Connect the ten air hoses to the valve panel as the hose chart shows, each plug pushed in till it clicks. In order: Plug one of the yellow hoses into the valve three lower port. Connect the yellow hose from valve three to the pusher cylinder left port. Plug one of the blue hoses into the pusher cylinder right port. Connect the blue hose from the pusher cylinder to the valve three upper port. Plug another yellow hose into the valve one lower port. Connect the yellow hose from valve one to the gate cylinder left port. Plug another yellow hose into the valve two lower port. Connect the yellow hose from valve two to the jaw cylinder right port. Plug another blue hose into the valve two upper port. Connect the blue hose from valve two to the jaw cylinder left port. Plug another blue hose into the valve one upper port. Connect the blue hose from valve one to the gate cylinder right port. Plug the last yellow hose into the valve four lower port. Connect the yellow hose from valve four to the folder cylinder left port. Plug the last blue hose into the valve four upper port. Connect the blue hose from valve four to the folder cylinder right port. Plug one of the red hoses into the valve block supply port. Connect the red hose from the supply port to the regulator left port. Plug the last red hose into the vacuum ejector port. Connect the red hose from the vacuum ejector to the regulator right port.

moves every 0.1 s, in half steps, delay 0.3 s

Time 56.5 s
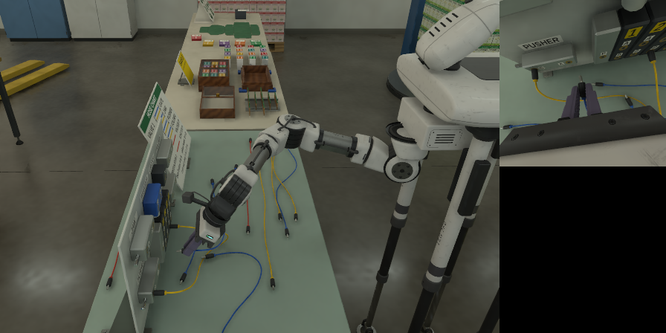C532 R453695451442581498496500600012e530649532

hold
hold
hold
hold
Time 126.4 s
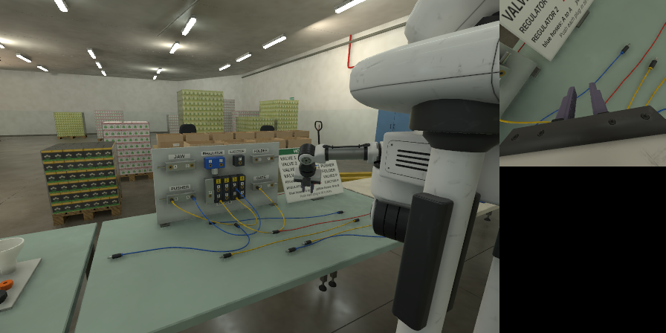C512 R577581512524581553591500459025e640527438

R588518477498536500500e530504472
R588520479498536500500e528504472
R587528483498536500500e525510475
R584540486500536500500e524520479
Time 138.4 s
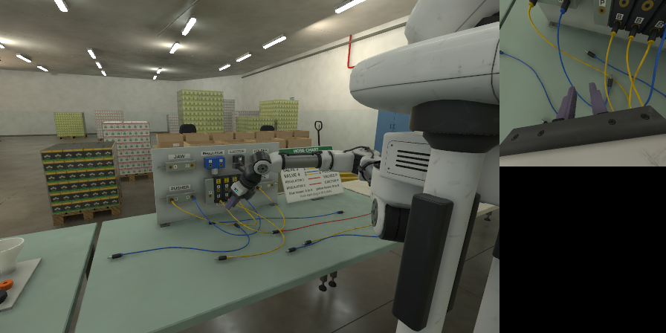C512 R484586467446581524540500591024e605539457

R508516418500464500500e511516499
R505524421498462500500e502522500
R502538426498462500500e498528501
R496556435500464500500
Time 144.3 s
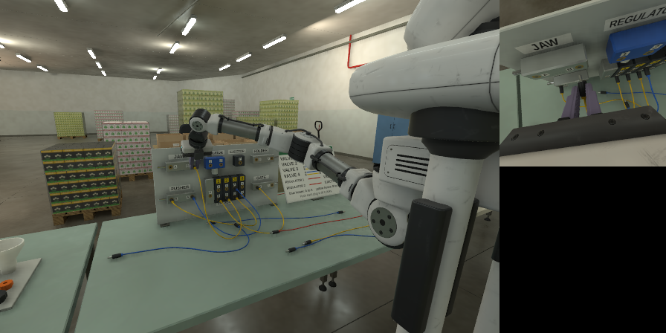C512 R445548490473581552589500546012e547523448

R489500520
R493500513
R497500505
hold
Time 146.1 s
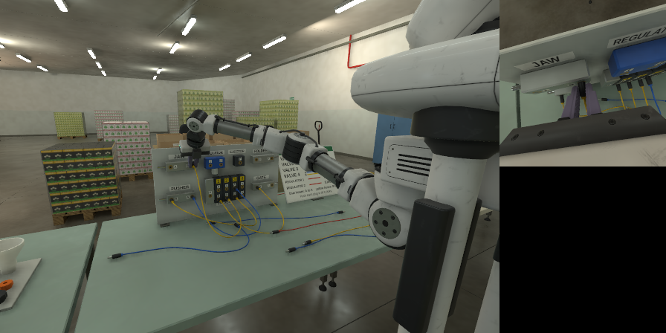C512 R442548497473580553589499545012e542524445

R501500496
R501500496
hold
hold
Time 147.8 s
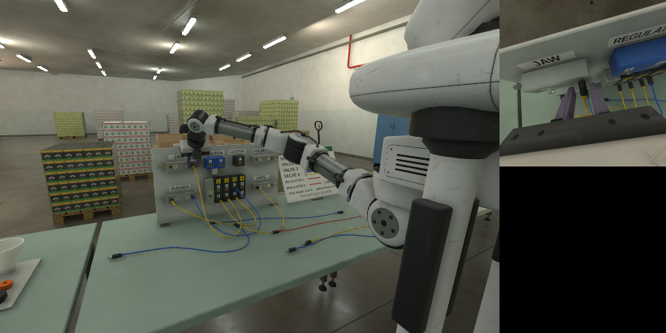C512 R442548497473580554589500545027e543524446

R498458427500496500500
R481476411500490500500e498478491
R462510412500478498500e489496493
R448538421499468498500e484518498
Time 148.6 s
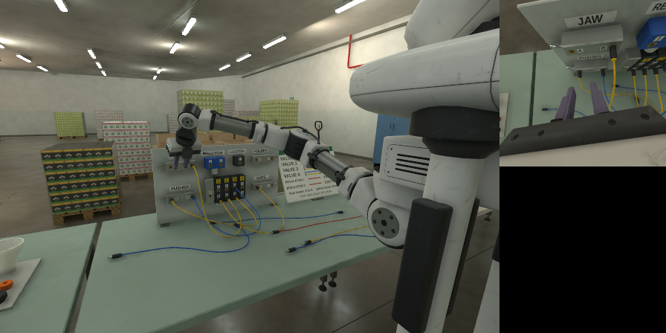C512 R433547470462580546577500564027e542523445

R446558445498462500500
R446556445500462500500
R446556445500462500500
R448556446498462500500e468538486
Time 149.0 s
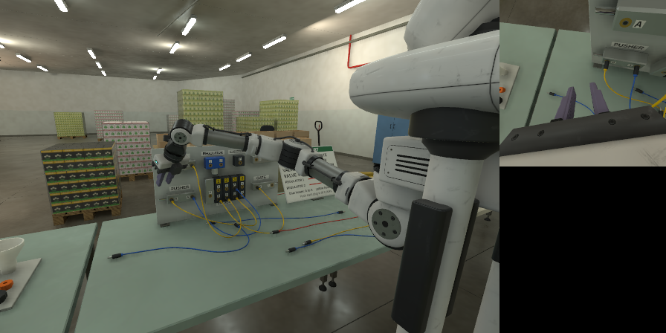C512 R421559458451581533555500583027e537531444

R449558448498462500500e469534482
R452560451500462500500
R455564456500462500500
R460568461498462501500
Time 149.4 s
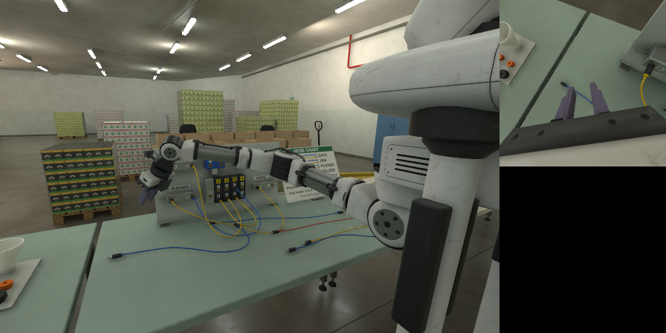C512 R407573445444582515526500597027e530540441

R465574468498462500500
R469576476500462500500
R472580479500462500500e471540468
R478578482500464500500
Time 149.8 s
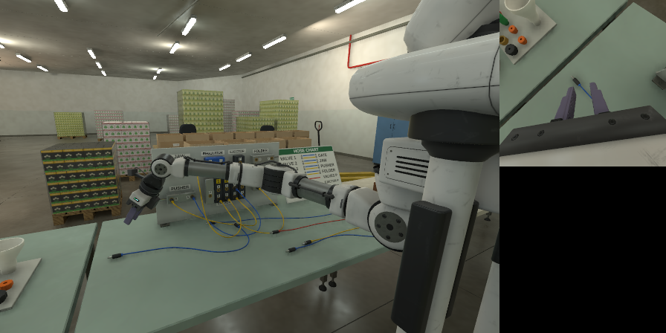C512 R400587438443582500501500600027e523551436

R483562487500470500500
R488544491500480500500
R495520497
R498504500500498500500
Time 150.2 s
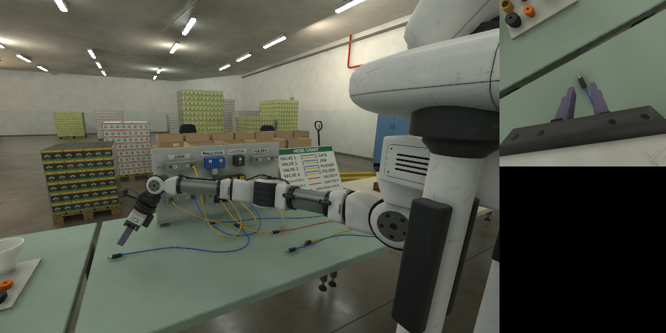C512 R394603434445582485475500597027e516559428

hold
R500500500
hold
hold
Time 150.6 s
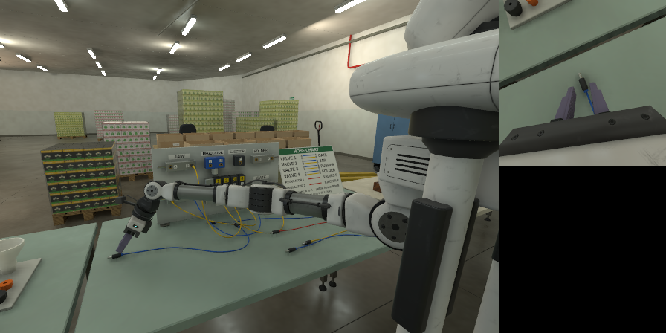C512 R393605434445582483471500596027e514560426

R502500500
hold
hold
hold
R490514498
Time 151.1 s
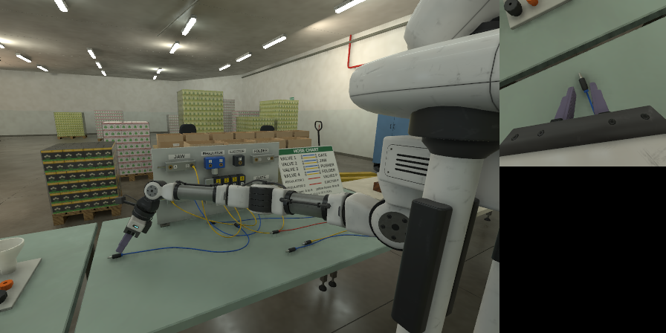C512 R394605434445582484471500596027e515560426

R481526495500502500500
R481534493
R488534497
R494522499
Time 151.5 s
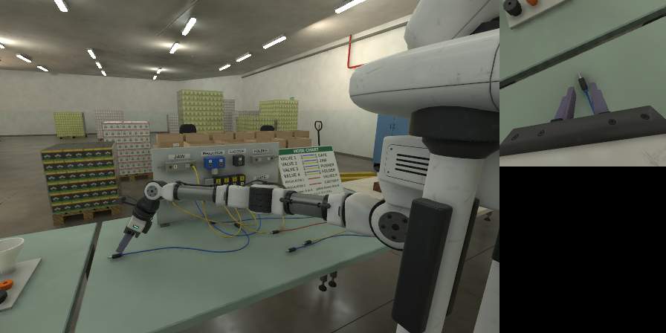C512 R392607434445582483471500596027e512561423

hold
R498508500
hold
R498508500500500500473
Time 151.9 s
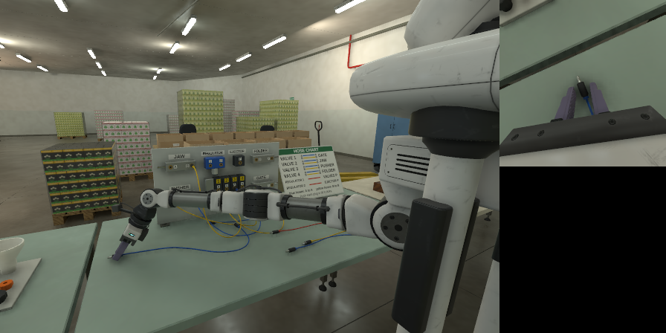C512 R390612433445582484472500596027e510562419

R498504500
R500502500
hold
hold
hold
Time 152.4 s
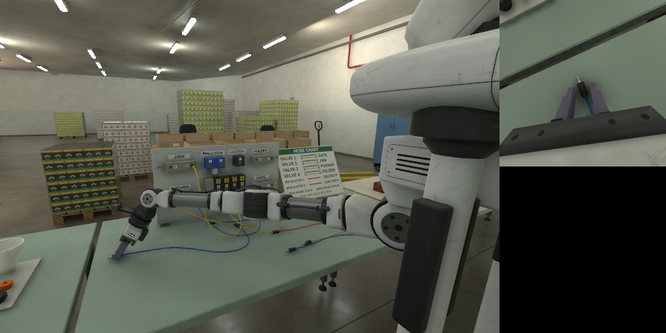C512 R390612433445582484472500596020e510563420

hold
hold
hold
R502474492
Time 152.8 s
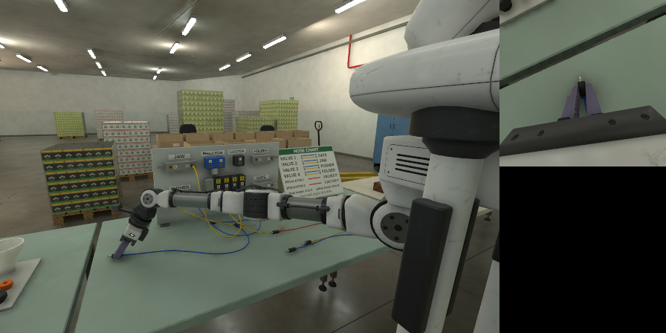C512 R390612433445582484472500596012e510563420

R505444487
R511416482e522462534
R515402473500502502500
R520400462499506504500
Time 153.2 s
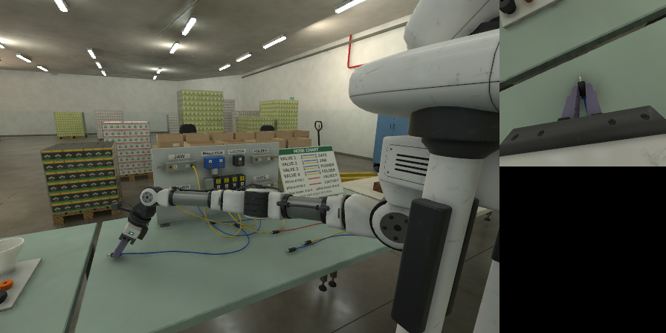C512 R391606431445582484472500596012e512561422

R522400452499508506500
R524406446498508508500e531460534
R526408445496508507500e526452527
R526408445496508507500
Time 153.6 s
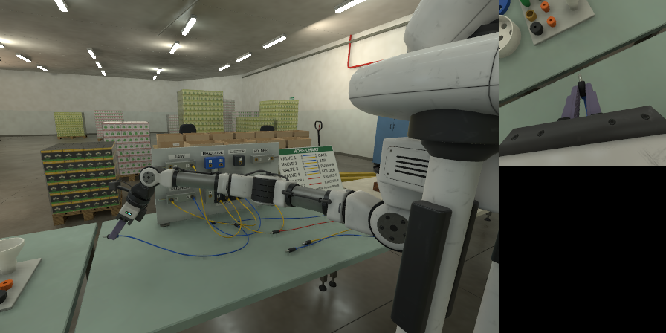C512 R395585423442580486476499597012e518552431

R526410445498510508500
R524404446498510510500
R523404448498510510500e512448503
R522404452500510508500e511442497
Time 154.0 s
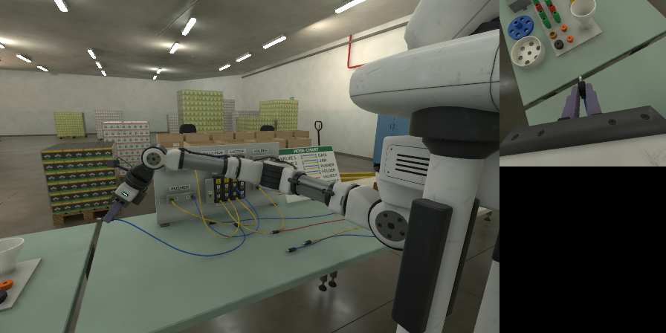C512 R401565411436576489483500599012e524542436

R520402453500512508500e510444492
R518400459500512510500e509446490
R517398463499512512500e504442484
R515394465499512512500e505444481
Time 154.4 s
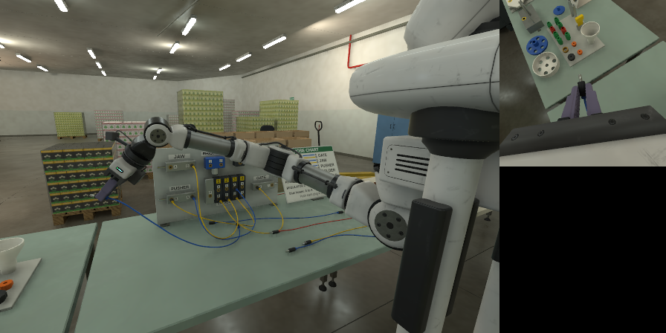C512 R406541398429571495492500600012e526530436

R515394467499514512500
R513392472501514513500e492462473
R510390476501514513500e483480471
R510390478501514513500e470490464
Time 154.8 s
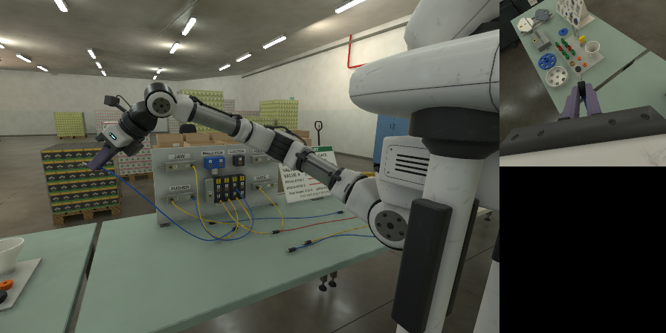C512 R410521391424565500501500600012e527518432

R509394482502516515500e474486463
R508410485503514513500e476486463
R507428489502510509500e482486467
R506442493500510506500e483488469
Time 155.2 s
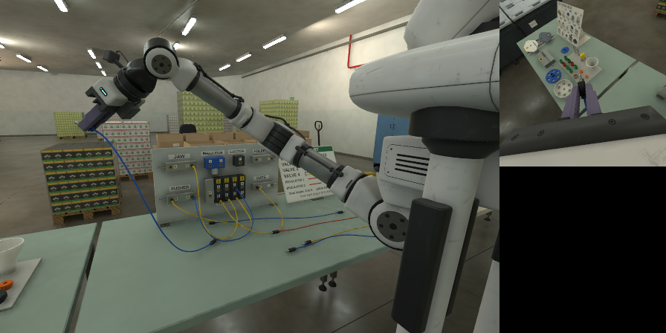C512 R412497386418557509511500599012e522514424

R508446494502510507500e484490471
R512446495502510507500e486488472
R516446496502510507500e490488475
R523446500502512507500e499480479
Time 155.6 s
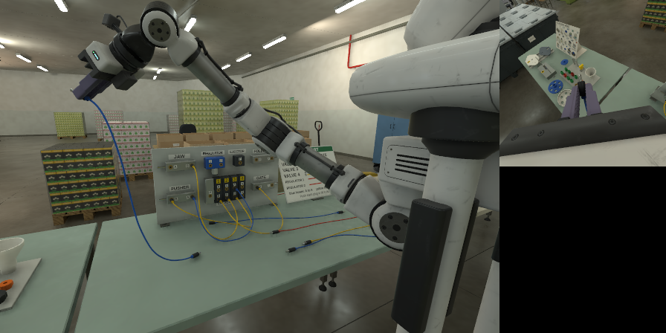C512 R414483384416552516519500598012e518511417

R532448506501516504500e501480480
R551452519501520502500e505482489
R570458532500524500500
R584482550499528498500
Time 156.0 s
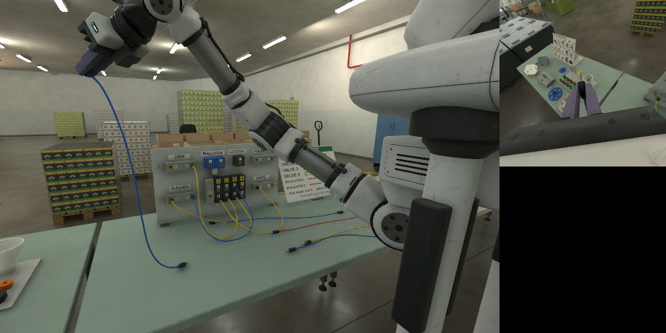C512 R420471384416548524528500596012e517507412

R590508562497528495500e539494549
R582534574496524491500e546504563
R571550580495522488500e544518565
R560562581494520490500
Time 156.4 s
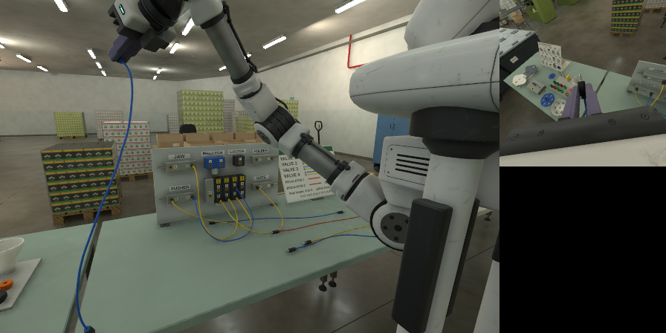C512 R439468396424550541547500588012e523505418

R550570581494516490500e546534565
R543574583492514490500e568518567
R539576582492514490500e577514563
R538576580492514490500e577512554
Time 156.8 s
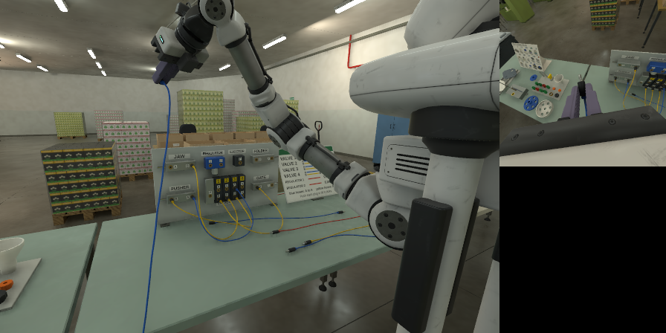C512 R450479411432556548558500582012e532510432

R536576577492512490500e570520549
R536574577492512492500e572518543
R536574579492512492500e565524537
R536574579492512492500e564524533
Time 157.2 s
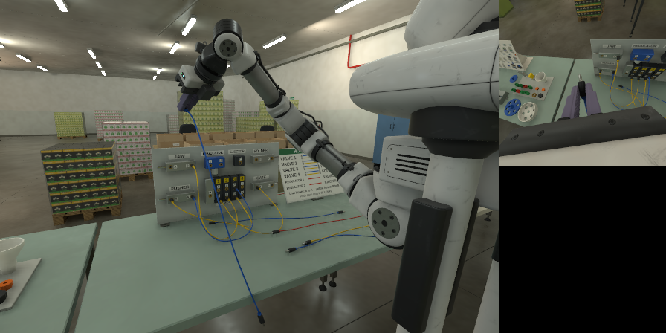C512 R459498430442563551567500575012e549514445

R534576577492512492500e565524529
R534574577494512492500e558528525
R537574575494512492500
R536574577491514494500e544542521
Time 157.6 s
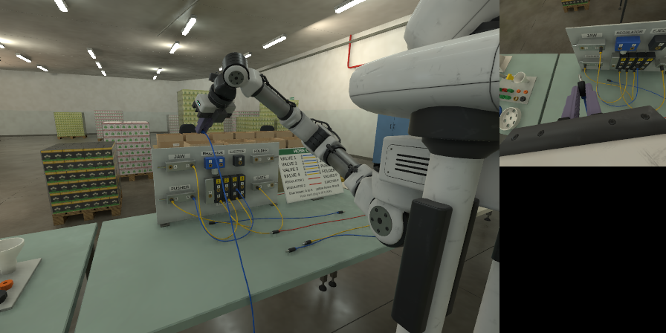C512 R466512446450569553573500569012e563519452

R534574577491514494500e554520514
R535574575491512494500e555516510
R535572575491512494500e545532511
R531574576493512494500e532544512
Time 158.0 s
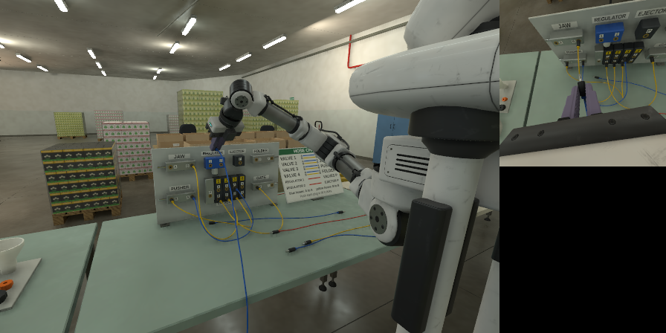C512 R474529463459574553579500561012e575526457

R529578575493512494500e531542510
R525580574493510496500
R519580573495508497500
R512584569497508497500
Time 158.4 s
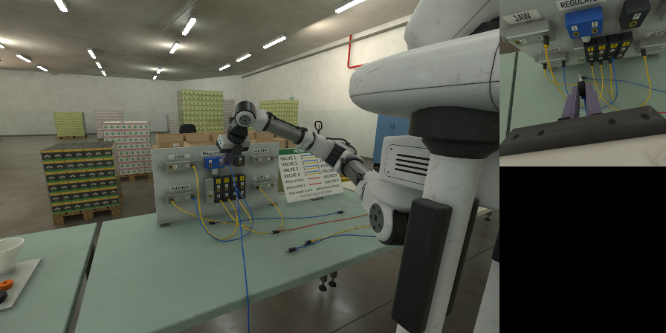C512 R481545480467579552584500554012e583534459

R504586567498508500500
R494586565
R488584563500504500500
R483570553
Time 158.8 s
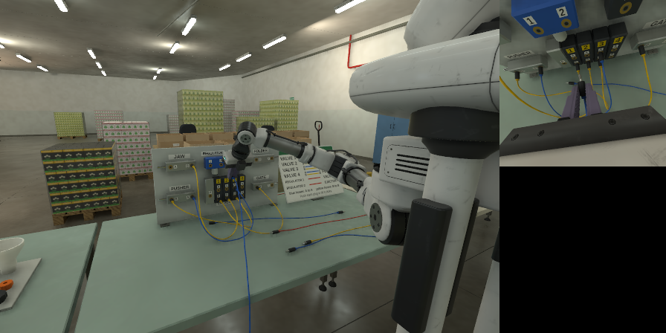C512 R484564496472581551588500548012e586545460

R482550541
R488526522
R496508507
hold
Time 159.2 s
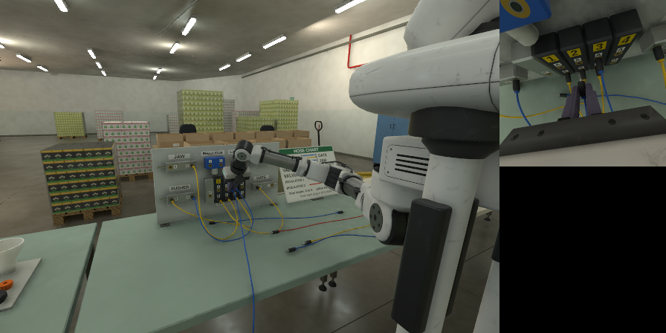C512 R480580508473582551589500547012e582554460

hold
hold
hold
hold
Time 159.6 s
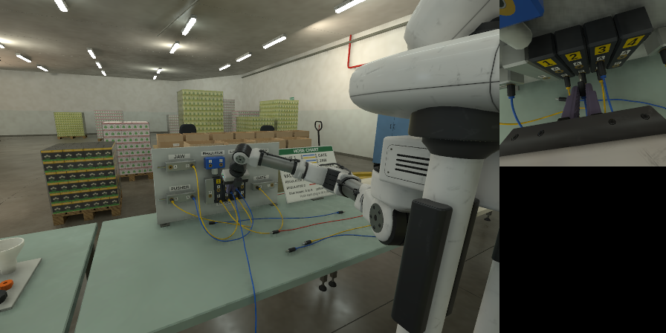C512 R480580509473581551589500547012e582554460

R499498498
hold
hold
hold
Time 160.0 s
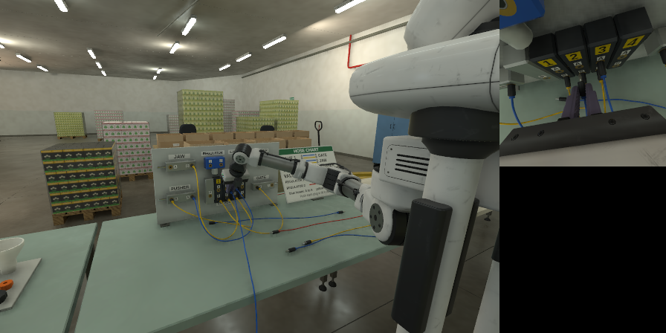C512 R480580509473581551589500547012e582554460

R500504506493500496500
R499506512485500492500
R495504513489500493500
R495500513
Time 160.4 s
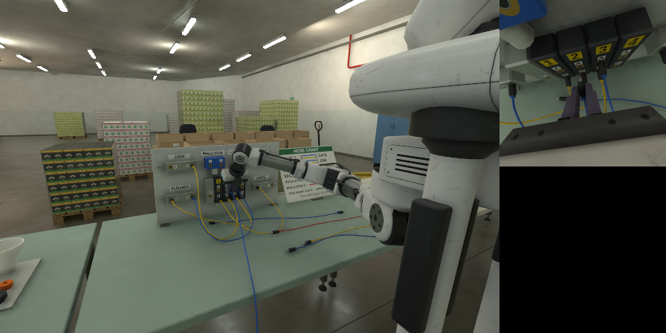C512 R480580509474583550589500546012e581554460

R492500516
R489500520
R493500513
hold
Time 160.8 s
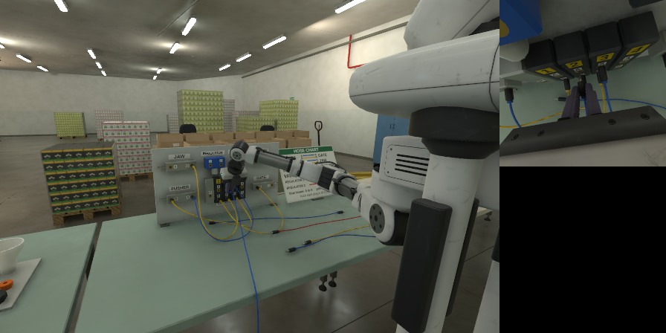C512 R479580512476586546589500546012e576553460

R497502505
hold
hold
R494502509502500500500
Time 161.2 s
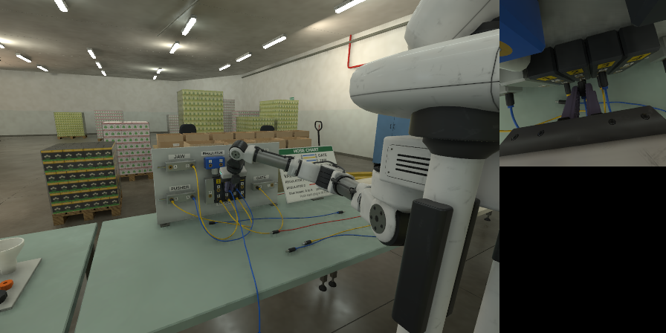C512 R478580513476586546589500546012e575553460

R490502516503502503500
R488502522505502503500
R488504524507500504500e498496500
R488504522507500504500
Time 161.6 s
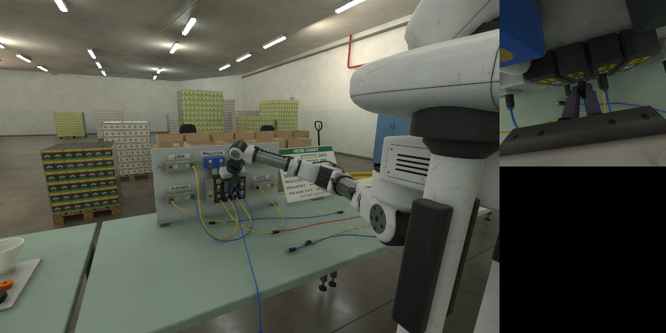C512 R478580514477586546589500545012e574553460

R486504523509500506500
hold
hold
R495502511505500503500
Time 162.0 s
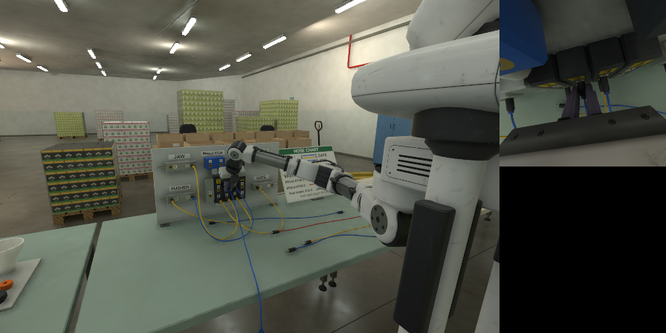C512 R477580515476585547589500545012e574552459

R500502498501500502500
R503502497
R501502496
hold
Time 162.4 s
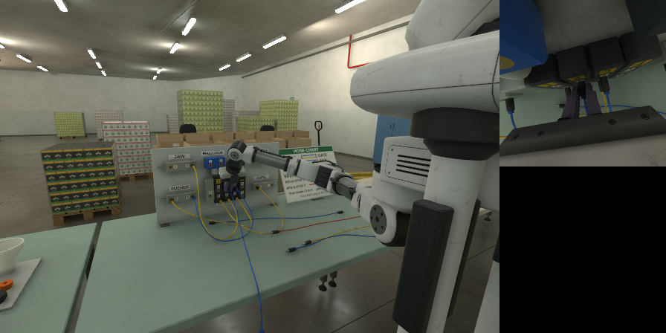C512 R477580515476585548589500545012e574552460

hold
R501500496499500498512
hold
hold
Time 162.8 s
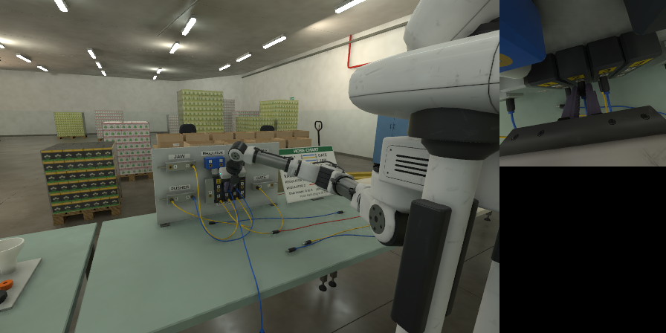C512 R477580515475584548589500545012e575553460

hold
hold
hold
R504488493500498500500
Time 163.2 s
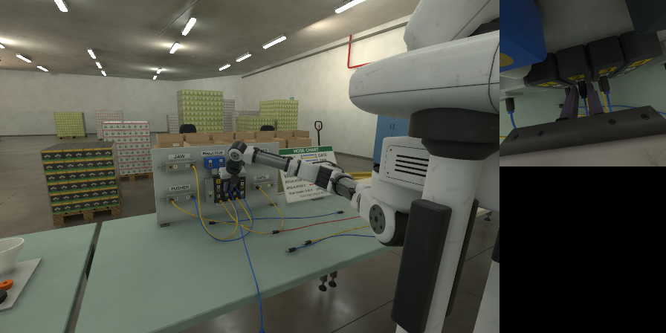C512 R477580515476584548589500545024e575552460

R509466482
R509444463500492500500
R504426443500482500500e527466501
R499428430500474500500
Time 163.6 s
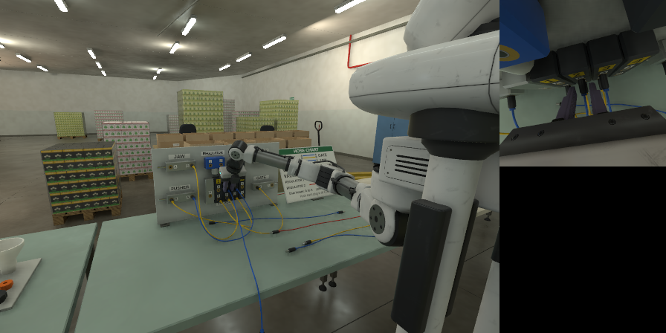C512 R478577513476584548589500546024e576551460

R490444423500466502500
R483466421500462502500
R481480421500462500500
R479490418500462500500e508502500
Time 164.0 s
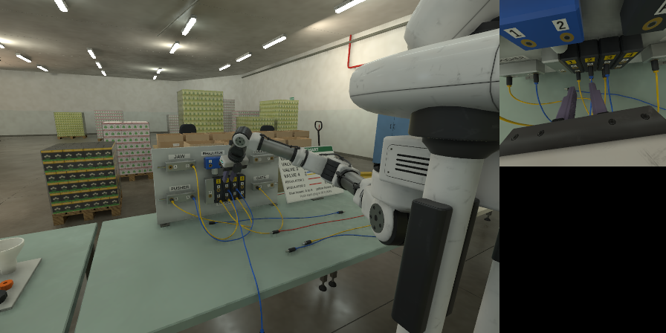C512 R478563498466584543579500562024e581546460

R479496418500462502500
R479500420500462502500
R479502418500462502500
R479504418500462500500
